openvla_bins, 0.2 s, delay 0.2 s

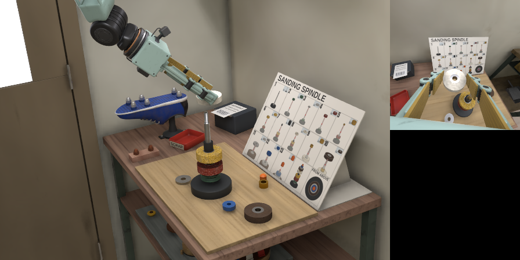R 32 -114 1624, 79 51 36, 15 40 -90, 74. Camera 858, -8 -91 -41

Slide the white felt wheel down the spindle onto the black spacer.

124 139 110 128 132 129 101
